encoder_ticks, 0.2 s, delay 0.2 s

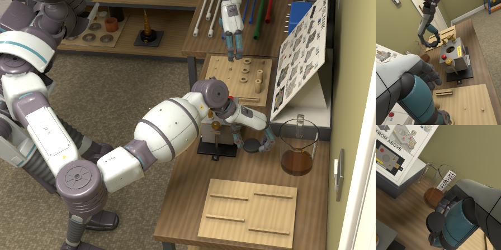R joints 110 52 -77 109 55 -74 55, 790 -186 951, 1 0 -100, 100 8 1, 46, tips 21 25 153, 30 92 154, 6 90 154. L joints 143 61 -107 112 112 -53 -21, 672 184 1030, -1 1 -100, -41 91 1, 64, tips 21 -16 153, 34 -100 155, 9 -100 155. Torso joints 379. Base. Camera 934 -1411 2238, -19 69 -70, 98 20 -7
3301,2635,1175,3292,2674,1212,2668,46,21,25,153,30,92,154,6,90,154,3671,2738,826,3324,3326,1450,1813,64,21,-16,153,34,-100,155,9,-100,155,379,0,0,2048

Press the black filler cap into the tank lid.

3369,2618,1201,3343,2719,1122,2718,31,22,40,150,30,81,152,6,85,153,3671,2738,826,3325,3326,1450,1813,64,22,-15,153,34,-100,155,9,-100,155,379,0,0,2048
